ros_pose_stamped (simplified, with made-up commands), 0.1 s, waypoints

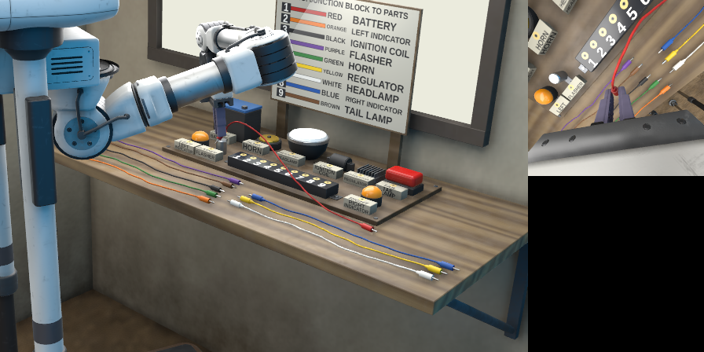R 663 266 125, 11 -2 -99, -24 -97 0, 11. Base. Camera -218 -1372 727, 49 80 -36, 86 -51 5
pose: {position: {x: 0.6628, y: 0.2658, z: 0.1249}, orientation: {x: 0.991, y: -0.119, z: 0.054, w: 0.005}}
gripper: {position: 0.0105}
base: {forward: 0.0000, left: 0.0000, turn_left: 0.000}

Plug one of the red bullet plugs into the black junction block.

pose: {position: {x: 0.6698, y: 0.2713, z: 0.1242}, orientation: {x: 0.992, y: -0.083, z: 0.090, w: 0.004}}
gripper: {position: 0.0002}
base: {forward: -0.0003, left: 0.0002, turn_left: 0.000}
